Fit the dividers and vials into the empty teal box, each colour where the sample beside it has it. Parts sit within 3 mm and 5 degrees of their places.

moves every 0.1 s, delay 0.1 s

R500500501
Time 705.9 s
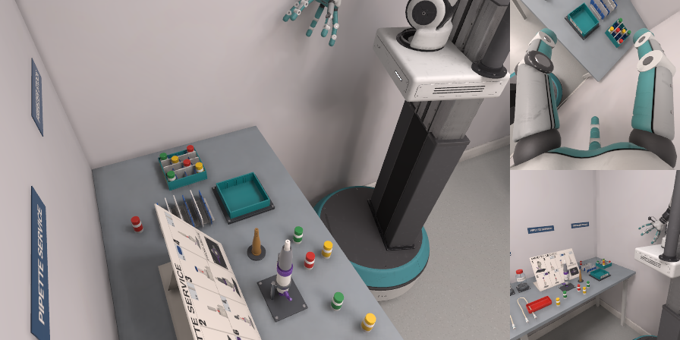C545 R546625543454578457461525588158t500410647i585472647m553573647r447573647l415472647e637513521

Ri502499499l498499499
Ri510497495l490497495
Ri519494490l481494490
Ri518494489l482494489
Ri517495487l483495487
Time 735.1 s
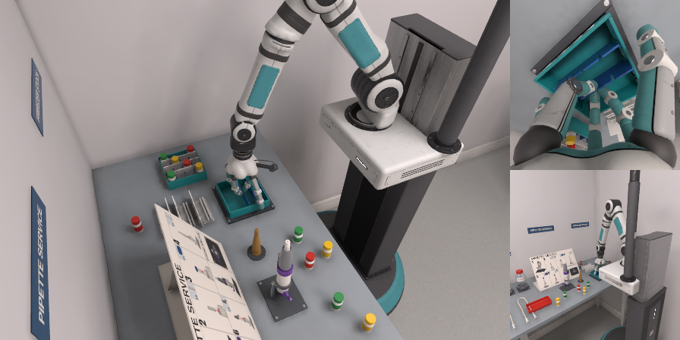C545 R491720454497600496408495461001t500494645i590471645m506508648r494508647l411471645e537566466

R500505501
R500504501
R500503501
hold
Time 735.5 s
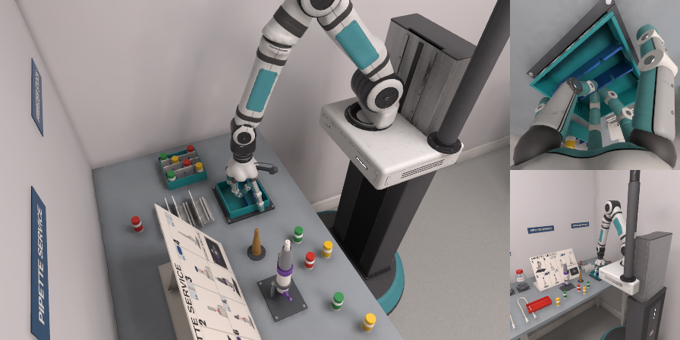C545 R491723454497600496408495461001t500494645i590471645m506508648r494508647l411471645e535568466

R501500501
hold
hold
hold
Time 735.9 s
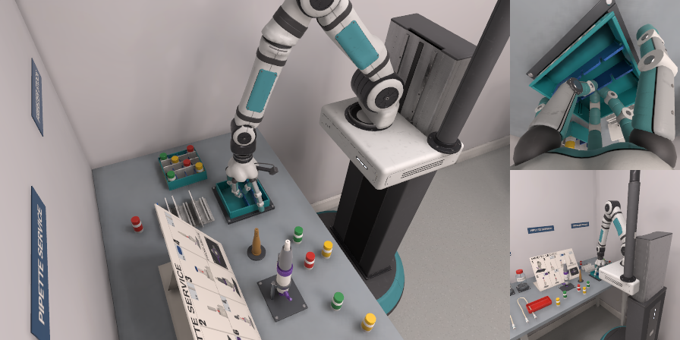C545 R491723454496600496408495461001t500494645i590471645m506508648r494508647l411471645e535568466

Rt500504498m497497498r504495497
Rt500499500m500499500r500499500
Rm500501500r500501500
Rm500501500r500501500
Rt500500499m501501499r500501499
Rt500499499r500501499
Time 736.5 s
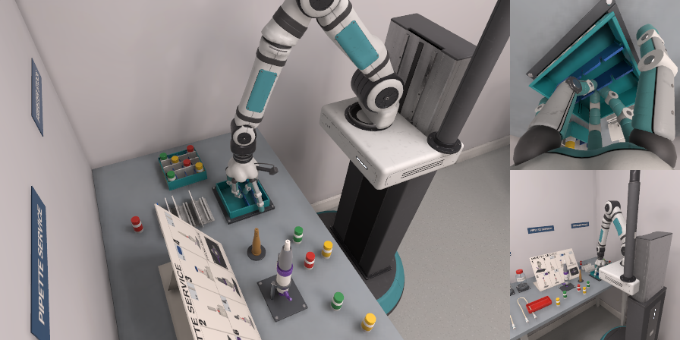C545 R491723454497600496408495461005t500492645i590471645m507509648r493510648l411471645e535568466

Rt500497500m501502500r499501500
Rr499501500
Ri507498497m501501500l493498497
Rt500499501i513496492m500500499r500500499l487495492
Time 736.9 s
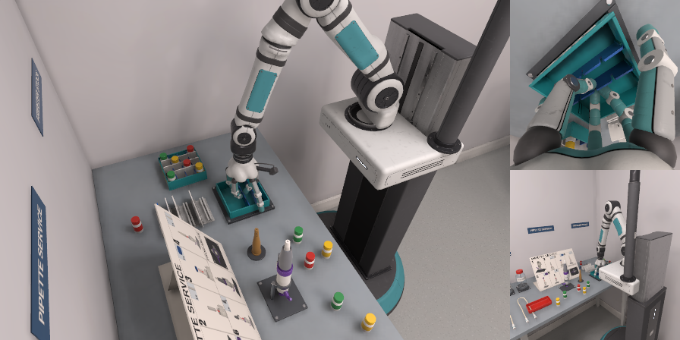C545 R491724454496600496408495461009t500490645i590470645m508511648r492511648l410471645e535568466

R500492500t500499501i513496492l484495490
R500480500t500499501i512496492m499499499l485495489
R496469499499500503500i511497491l490497492
R488462495499500510500i508498493l494498494
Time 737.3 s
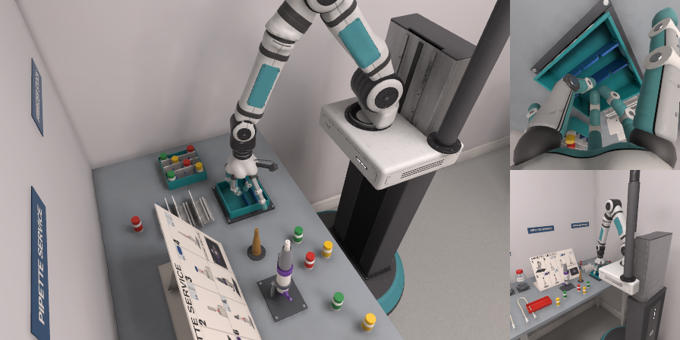C545 R490716453494600495408493461009t500488646i607465634m508510647r492510647l391465633e541564467

R478468490498500518500t500499500
R467482484495501525500i503499497
R458492481492501527500l498499499
R452495479492500525500
